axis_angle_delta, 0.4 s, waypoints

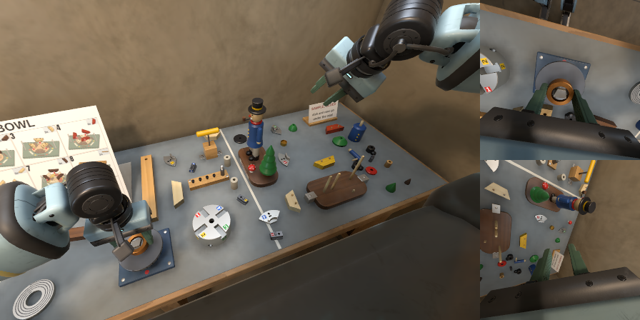R 475 -376 321, 58 0 -81, 70 49 51, 33. L 388 126 81, 1 1 -100, 0 100 1, 47. Base. Head -20 45. Camera 107 -28 571, 66 -24 -71, -35 -94 0

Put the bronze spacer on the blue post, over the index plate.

right position: 0.0 0.0 0.1; rotation: -0.73 0.14 -0.66 0.4
left position: 0.0 0.0 -1.0; rotation: -0.25 0.58 -0.78 0.8; gripper: 3.7
base: 0.0 0.0 0.0
head: 0.1 0.0
